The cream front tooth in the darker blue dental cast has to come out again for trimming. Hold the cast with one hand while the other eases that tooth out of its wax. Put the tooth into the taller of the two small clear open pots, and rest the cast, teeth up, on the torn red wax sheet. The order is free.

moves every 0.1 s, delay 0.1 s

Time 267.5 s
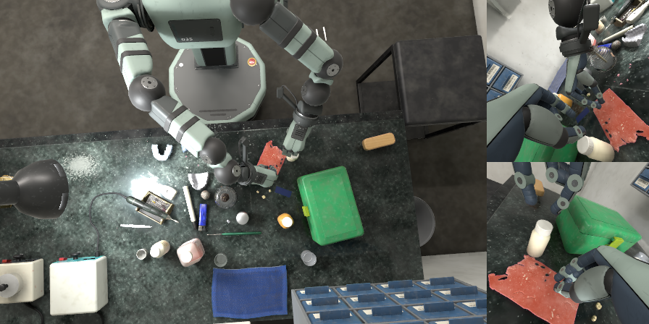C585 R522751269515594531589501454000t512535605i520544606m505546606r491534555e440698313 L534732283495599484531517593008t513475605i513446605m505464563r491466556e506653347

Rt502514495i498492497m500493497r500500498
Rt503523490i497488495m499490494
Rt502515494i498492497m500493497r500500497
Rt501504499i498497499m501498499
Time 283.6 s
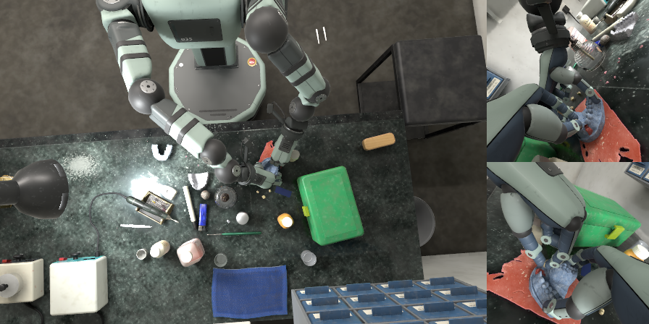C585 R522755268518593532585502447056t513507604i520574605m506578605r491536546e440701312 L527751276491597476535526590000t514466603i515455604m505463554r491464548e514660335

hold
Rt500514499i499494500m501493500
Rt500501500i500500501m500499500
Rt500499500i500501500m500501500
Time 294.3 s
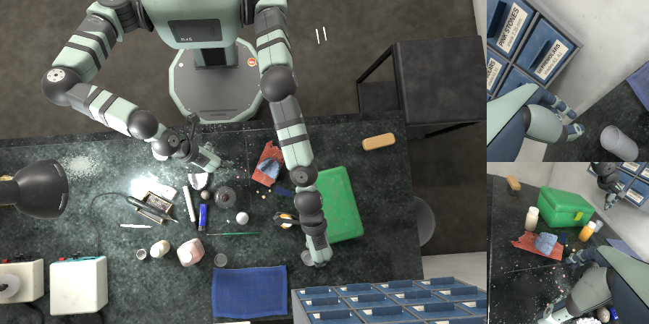C585 R484737278525593527572501430079t513493604i520585605m506585605r492534555e393688314 L553730205513591460471542586004t513473605i513448606m505464562r491467555e523688316

done
